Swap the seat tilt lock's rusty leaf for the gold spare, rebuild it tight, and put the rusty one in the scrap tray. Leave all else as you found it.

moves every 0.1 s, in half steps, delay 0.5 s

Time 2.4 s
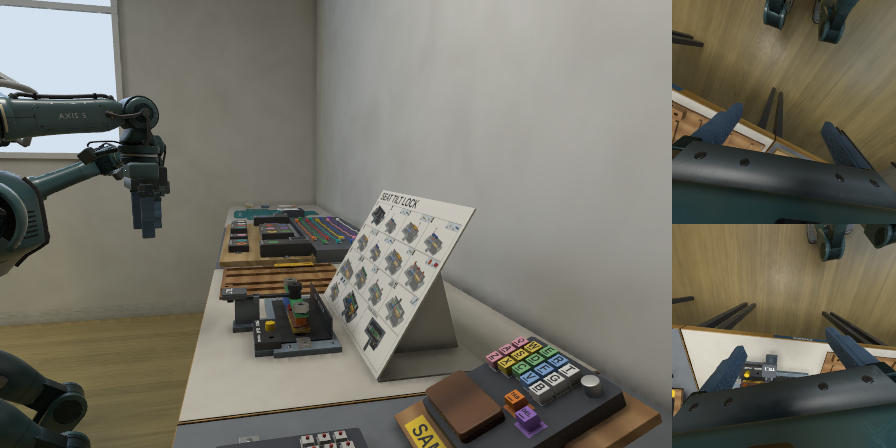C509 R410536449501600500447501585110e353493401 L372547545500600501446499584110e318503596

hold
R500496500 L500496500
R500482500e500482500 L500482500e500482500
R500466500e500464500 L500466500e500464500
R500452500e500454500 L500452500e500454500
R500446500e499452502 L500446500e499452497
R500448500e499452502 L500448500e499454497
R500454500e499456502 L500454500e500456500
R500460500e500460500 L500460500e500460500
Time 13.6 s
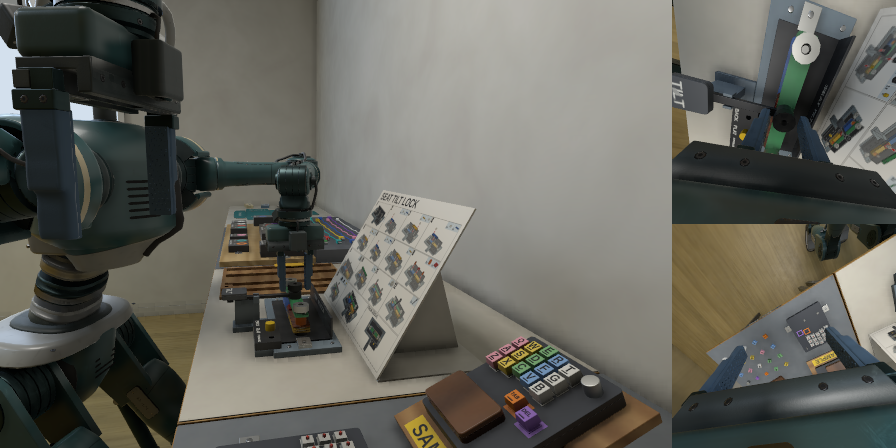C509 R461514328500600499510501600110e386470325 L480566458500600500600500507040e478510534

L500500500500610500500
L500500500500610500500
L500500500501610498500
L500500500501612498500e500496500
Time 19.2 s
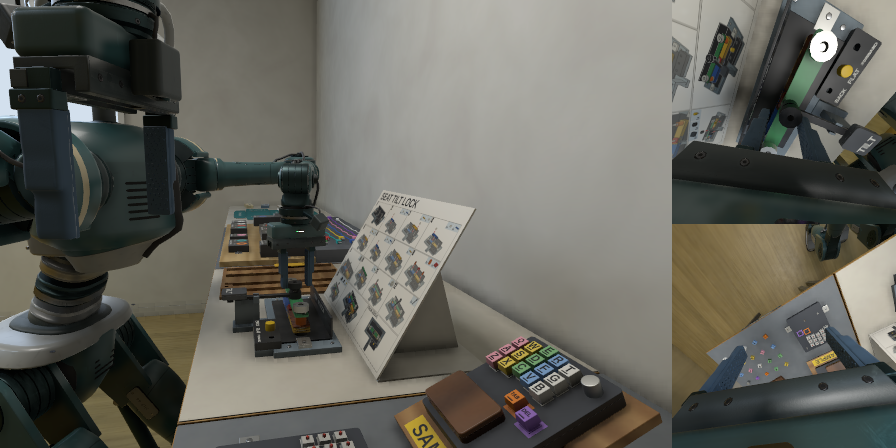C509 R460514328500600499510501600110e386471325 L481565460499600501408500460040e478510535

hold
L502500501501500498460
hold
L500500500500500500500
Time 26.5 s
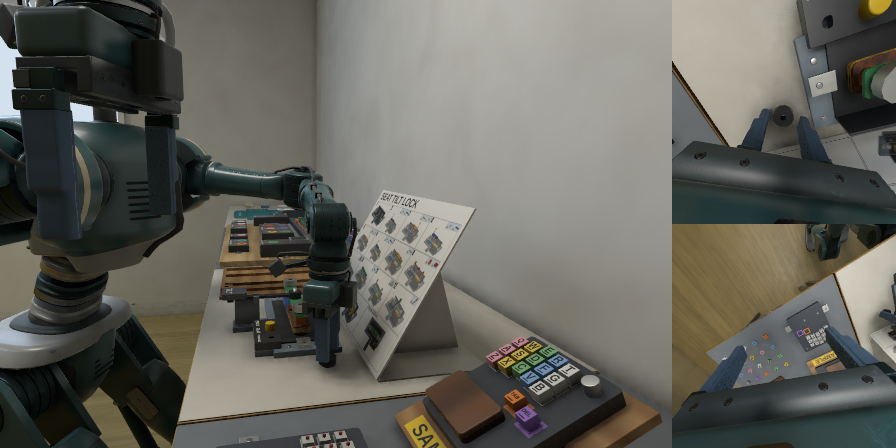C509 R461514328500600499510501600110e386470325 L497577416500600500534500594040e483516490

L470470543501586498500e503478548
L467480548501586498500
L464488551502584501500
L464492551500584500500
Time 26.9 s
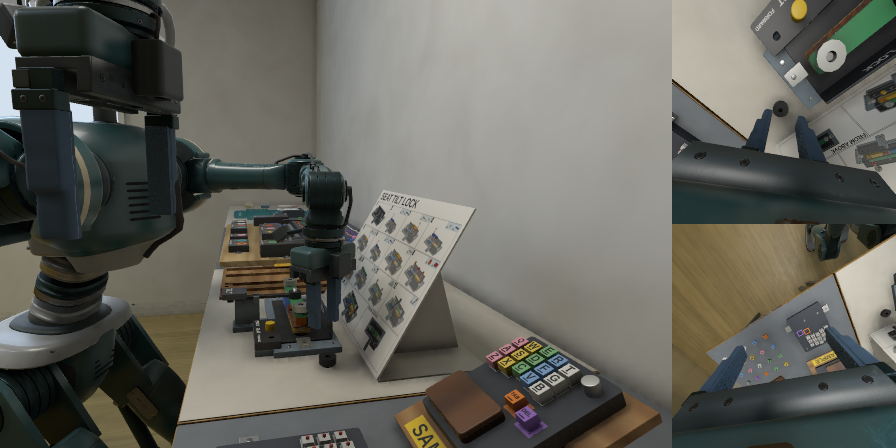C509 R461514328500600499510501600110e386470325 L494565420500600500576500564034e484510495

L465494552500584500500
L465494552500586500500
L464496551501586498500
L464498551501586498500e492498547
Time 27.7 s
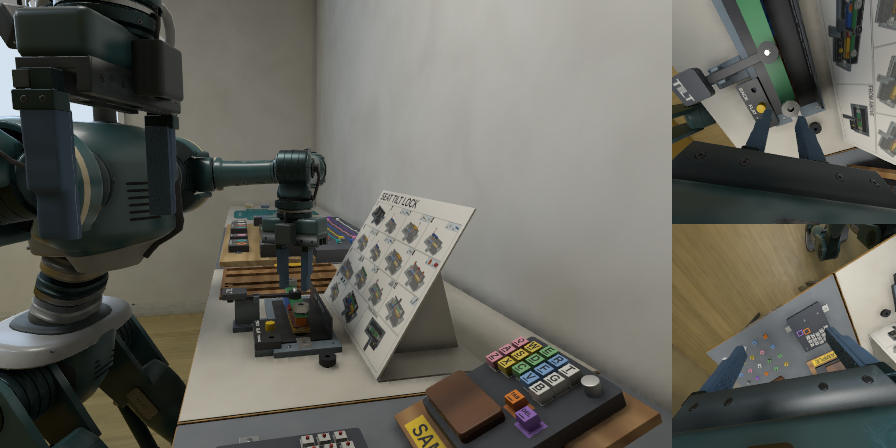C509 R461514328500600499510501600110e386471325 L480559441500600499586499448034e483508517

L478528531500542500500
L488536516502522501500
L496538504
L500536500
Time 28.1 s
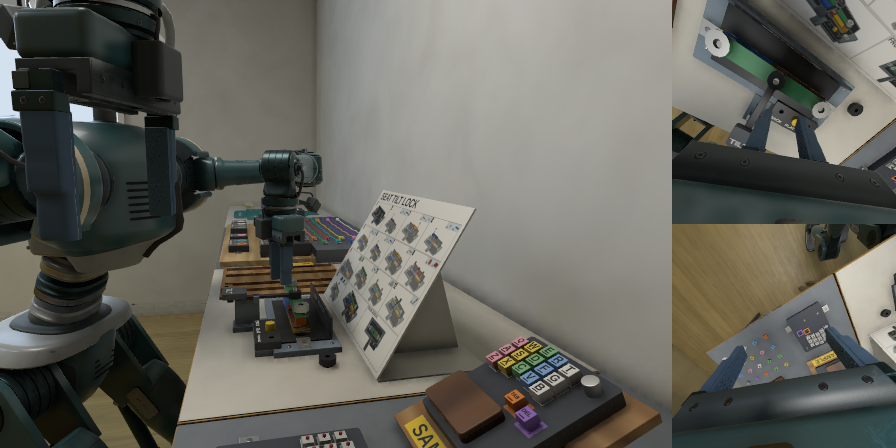C509 R461514328500600499510501600110e386470325 L472560452500600500541500409034e481508527

L500528500500498500466
L500516500
hold
hold
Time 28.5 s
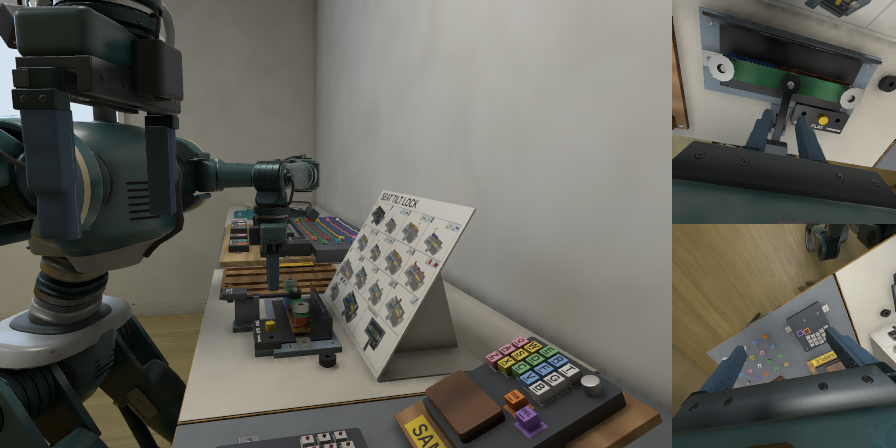C509 R461514328500600499510501600110e386470325 L469566456500600500521500402034e479512531

hold
hold
hold
hold
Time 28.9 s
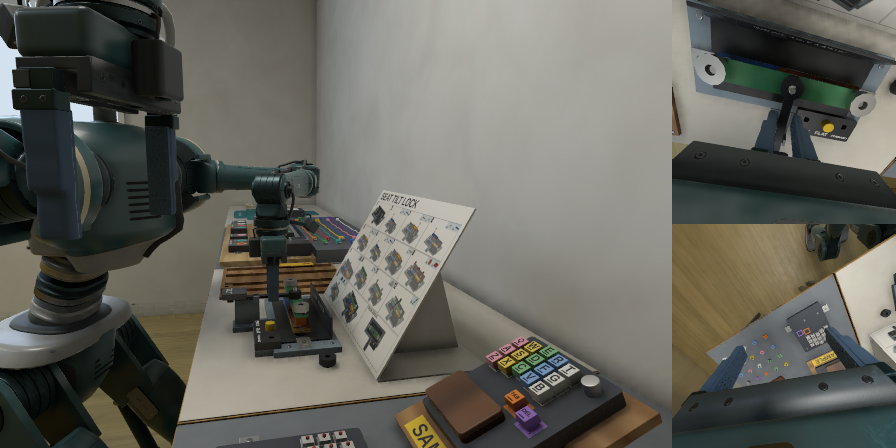C509 R461514328500600499510501600110e386470325 L469570456500600501522501402012e479514531

L501486498
L501474498
L500460500
L502452505
L501458530
L502474559
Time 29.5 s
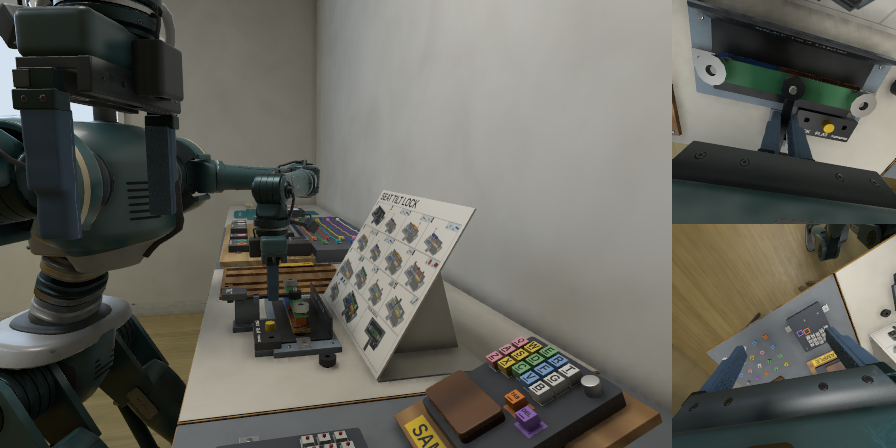C509 R461514328500600499510501600110e386470325 L469569456500600501522501402011e479514531

L500494587
L500506605e437500605
L501514612
L502516614501500498500
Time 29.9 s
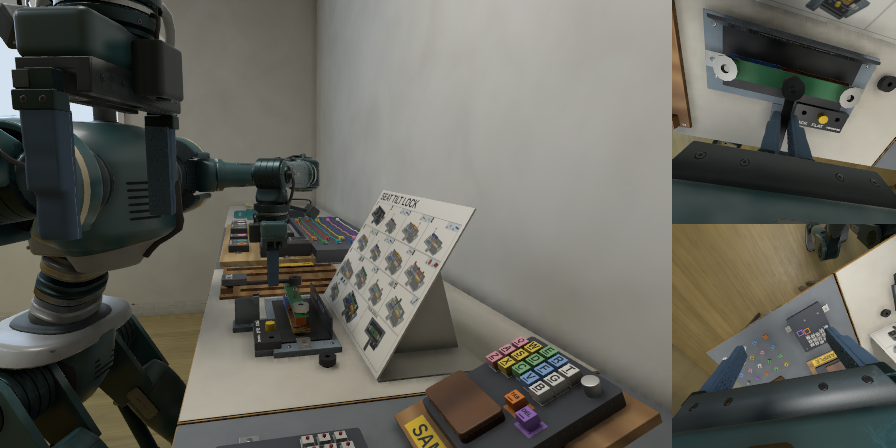C509 R461514328500600499510501600110e386470325 L469561458500600500522500402011e478510534

L500516614503500499500
L500516614
L500516614
L500516614
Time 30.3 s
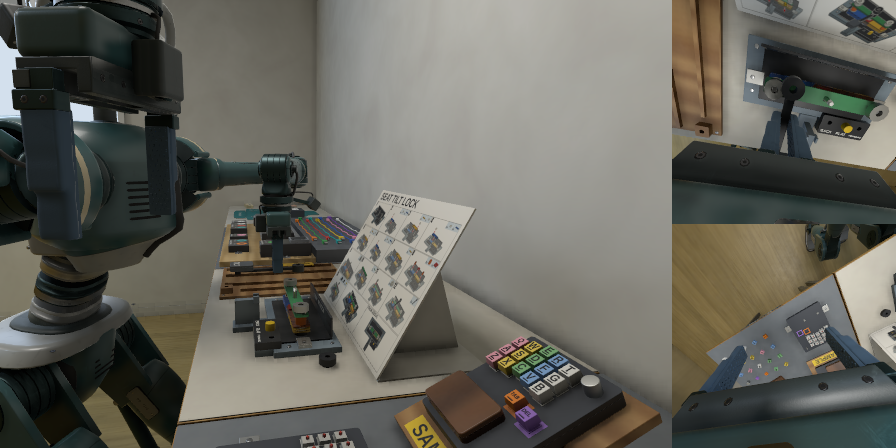C509 R461514328500600499510501600110e386470325 L470561479500600499522500402011e466510555

L500514614503500499500
L500516614
L501522612
L500532605502500501500
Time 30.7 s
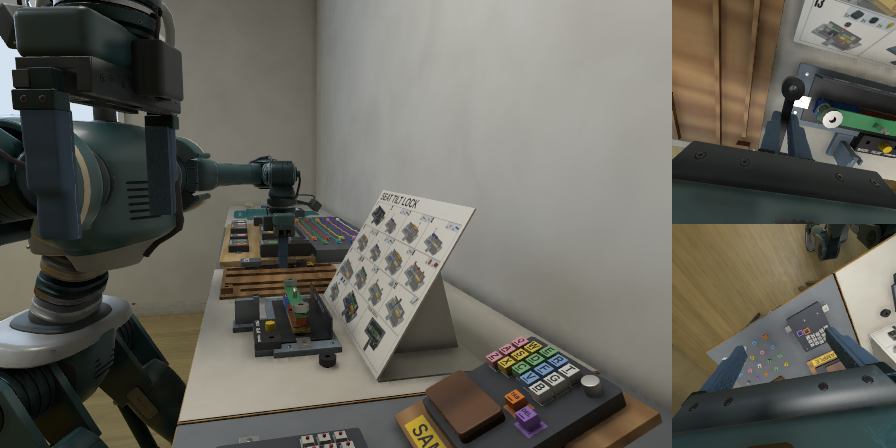C509 R461514328500600499510501600110e386470325 L470565502500600499522499402011e442512573

L499544584
L499554560502502501500
L500550531
L500538509
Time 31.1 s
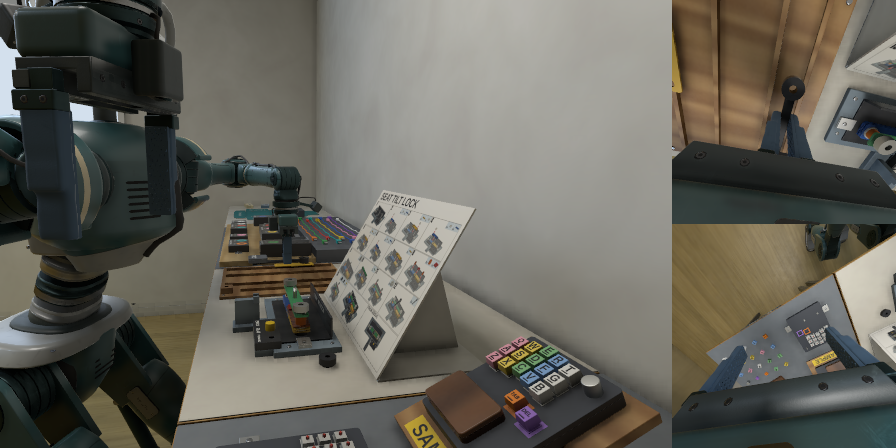C509 R461514328500600499510501600110e386470325 L470569526500600499522499402011e418511581

L501524498
L499514497
L500506500
hold
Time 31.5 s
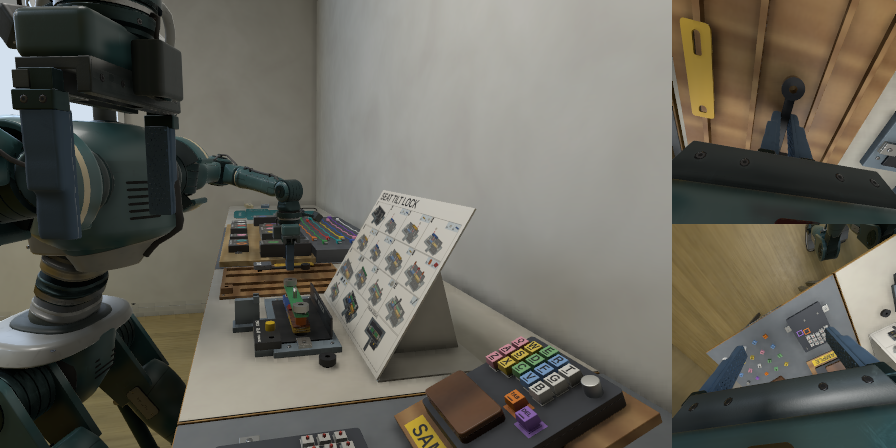C509 R461514328500600499510501600110e386470325 L470579539500600500522500402011e409510582

L500502500
hold
L500502500500500500512
hold
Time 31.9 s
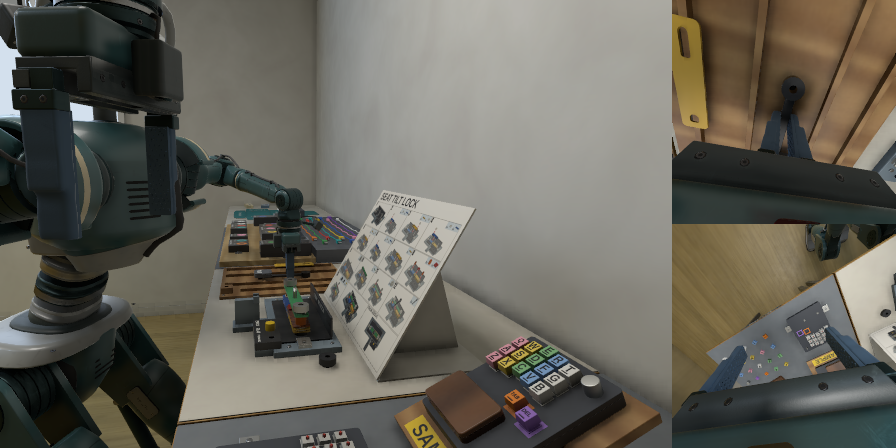C509 R461514328500600499510501600110e386470325 L470583539500600500522500402011e410510582

L500502500
hold
L500498500
L500490500
L500476500
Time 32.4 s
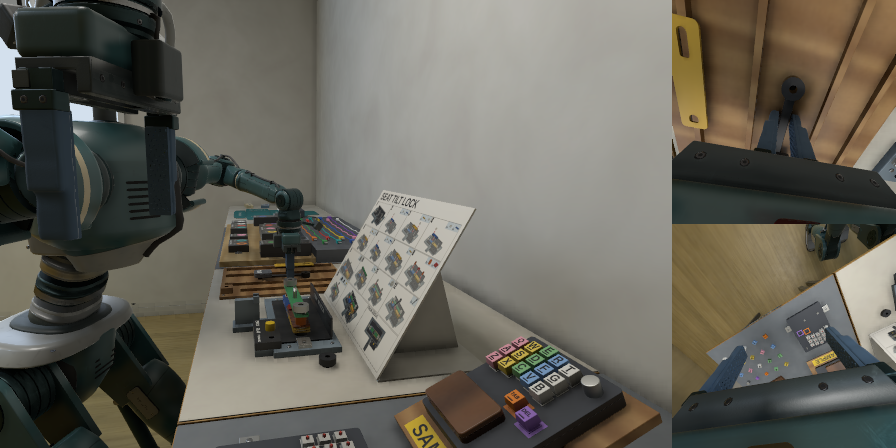C509 R461514328500600499510501600110e386470325 L470583539500600500521500402023e410510582

L500460500
L501446498500504500523e493504501
L504428488500520500500e500504500
L503418475500536500500e513502500
L506426447500550500500e544502497
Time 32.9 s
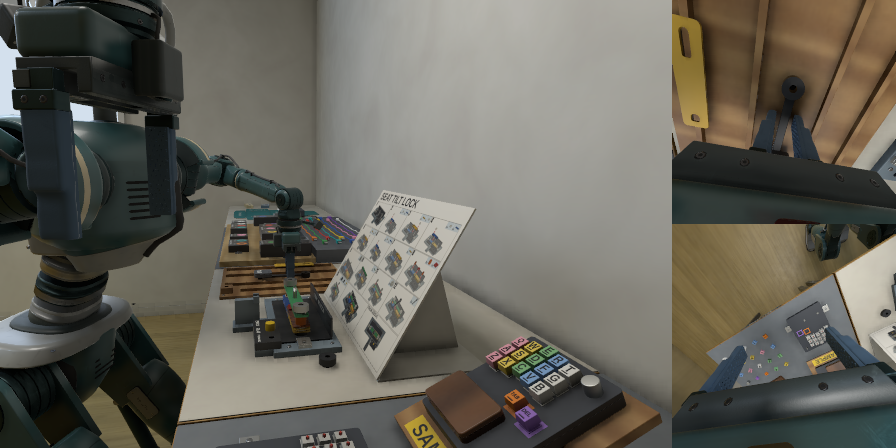C509 R461514328500600499510501600110e386470325 L470581539500600500522500402023e409510582

L508442421500558500500e572502493
L510464402500562500500e597498485
L513484393499562502500e611498474
L512496390499560502500e616496464
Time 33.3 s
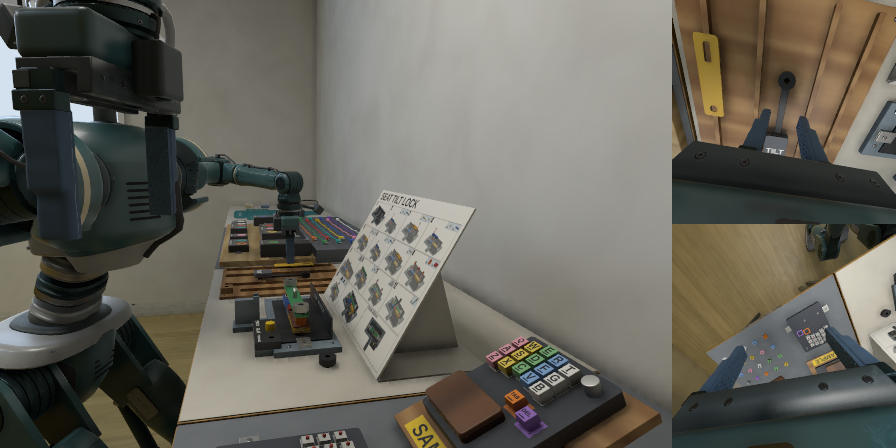C509 R461514328500600499510501600110e386470325 L470566537500600500508500400046e409510582

L510498389500560500500
L510498389498562499500
L512500390497562501500
L512504394497560501500
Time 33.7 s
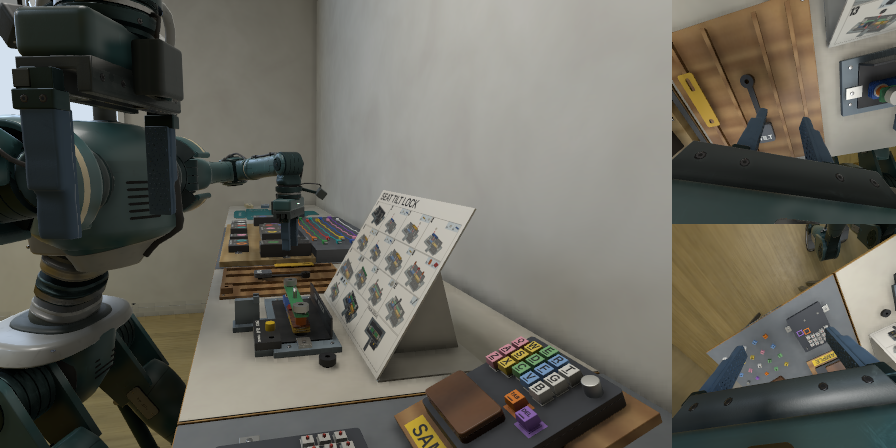C509 R461514328500600499510501600110e386470325 L472558518500600500465500406046e428510579

L509512404498556499500
L506524429498542499500e557506443
L502534459500524500500
L502538483500510500500
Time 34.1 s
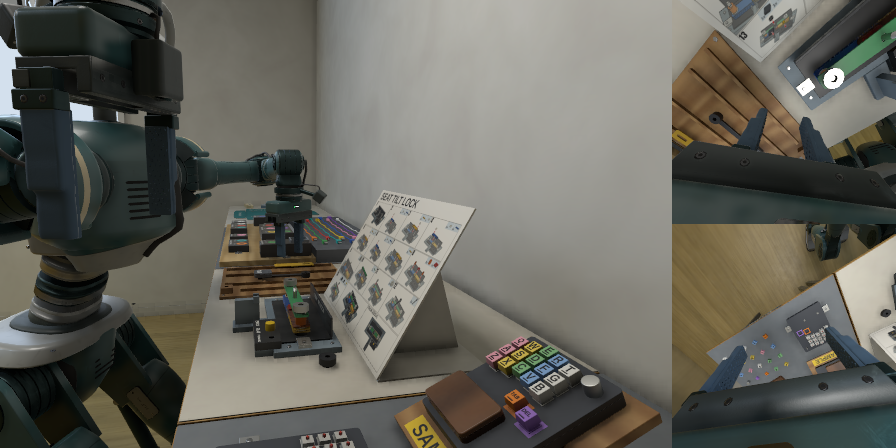C509 R461514328500600499510501600110e386470325 L474557495500600500428500431046e452510567

L500540496
L500536500
L500528500498500499460
L499516502498500499460
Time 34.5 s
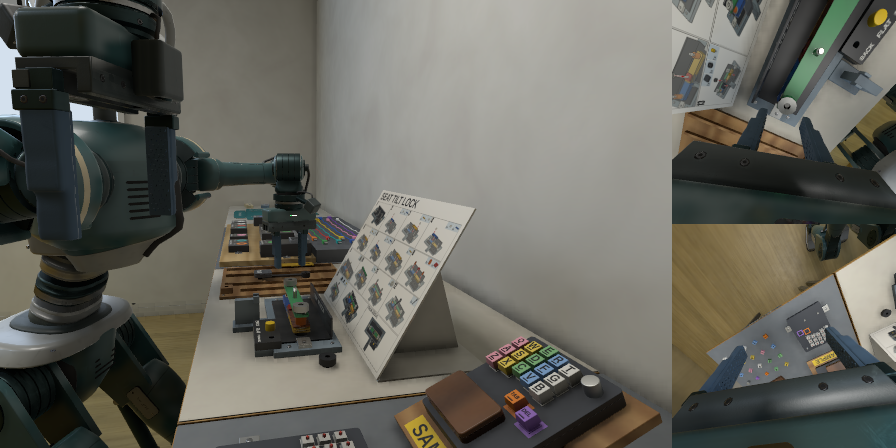C509 R461514328500600499510501600110e386470325 L475562480500600501410500456046e466511555

L499506502500500500460
L500500500500500500467
hold
hold
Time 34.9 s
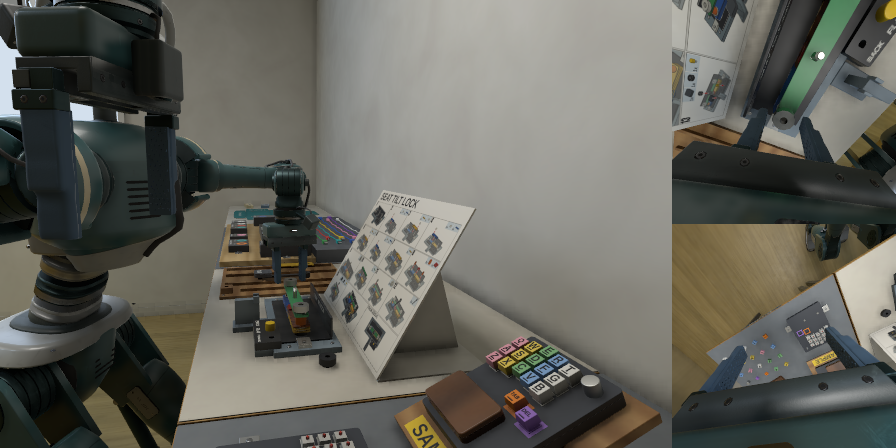C509 R461514328500600499510501600110e386470325 L476569479500600500409500458042e466515554

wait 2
L500498500500454500500
L501498498500410500500
L501498498499390502500e502500496
L501498498499388502500
L501498498499386502500
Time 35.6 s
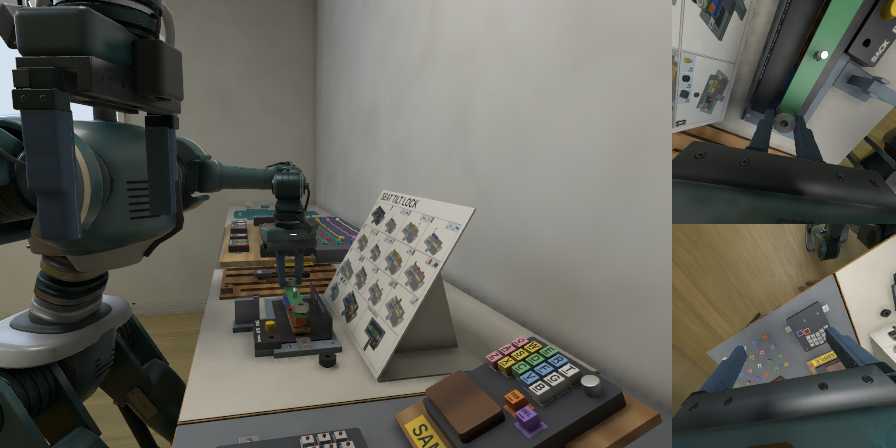C509 R461514328500600499510501600110e386470325 L476570479500600500409500458028e466515554

L501498498497386501500
L501498498497386501500e499496502
L501498498497388501500
L501498498497388501500
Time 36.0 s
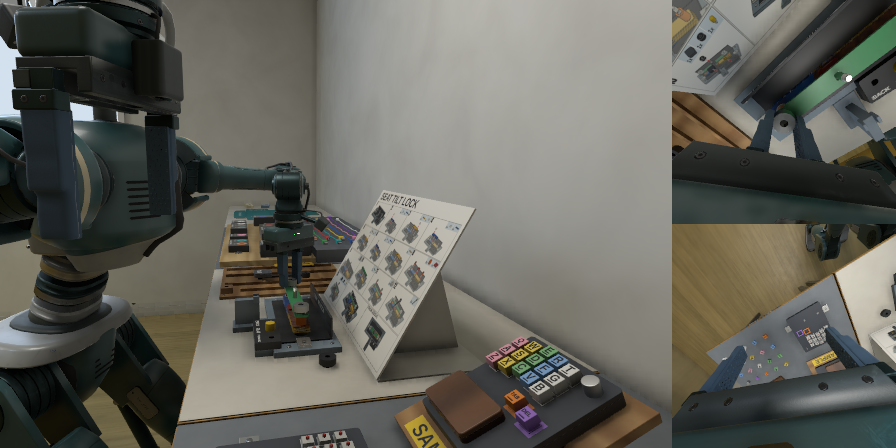C509 R461514328500600499510501600110e386470325 L476570479500600500450500413027e466516554

L501498498498388499500
L501498498498388499500
L501498498498386499500
L501498498498386499500e498498504
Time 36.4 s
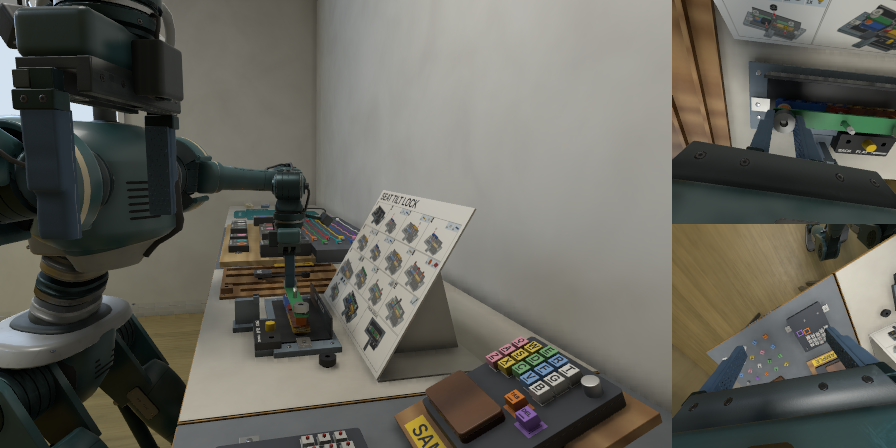C509 R461514328500600499510501600110e386471325 L476570479500600501529501404027e466516554

L501498498498386499500
L501498498498388499500
L501498498498388499500
L501498498498388499500e497500505
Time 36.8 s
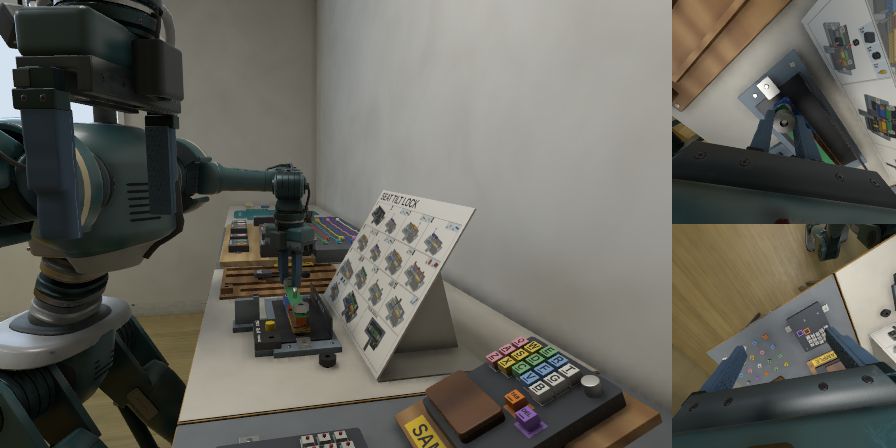C509 R461514328500600499510501600110e386471325 L476570479500600501589501455027e466517554

L501498498498394499513
L501498498498432499500
hold
hold
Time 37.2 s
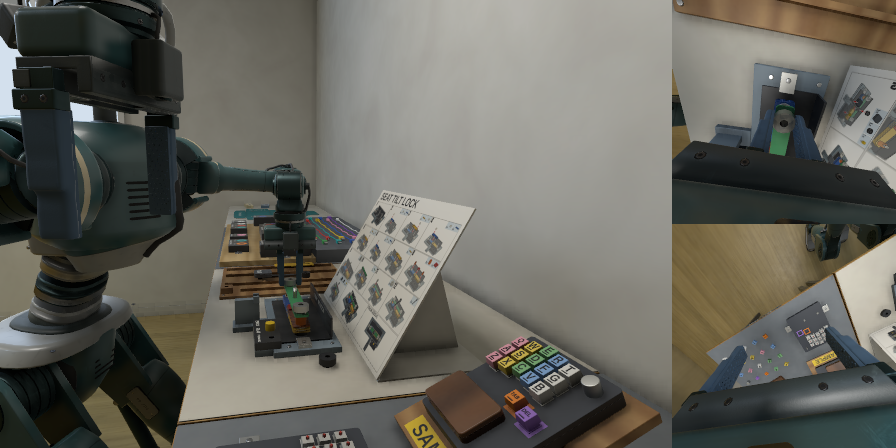C509 R461514328500600499510501600110e386470325 L476570479499600501594500534027e466518554

L499500502500506500500
L499500502501542498500
L500500500501582498500
L500500500500604500500
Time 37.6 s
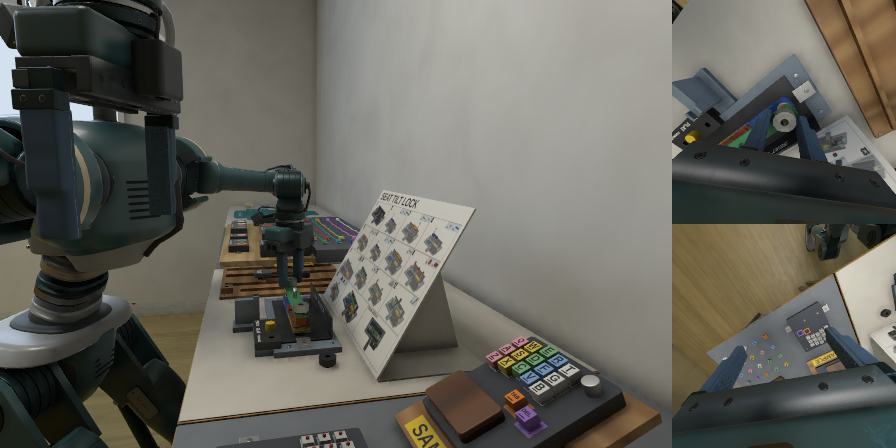C509 R461514328500600499510501600110e386470325 L476569479500600500558500582040e466518554

L500500500500606500500
L500500500500606500500e501492498
L498500499501606498500
L500500500501608498500
